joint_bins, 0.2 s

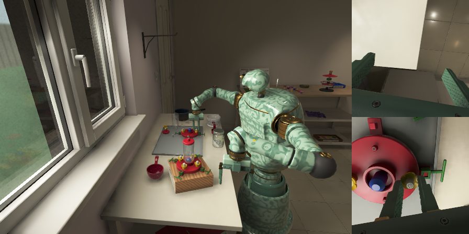R joints 109 80 -99 125 121 -98 -7, 416 -343 864, 1 9 -100, -99 14 0, 24. L joints 100 73 -76 117 132 -127 151, 460 380 934, 6 11 -99, -90 44 0, 110. Torso joints 214. Base. Camera 826 1015 1525, -17 -91 -37, -98 20 -4

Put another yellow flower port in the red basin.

135 130 132 129 141 116 133 56 128 128 128 128 128 128 128 254 128 128 128 128
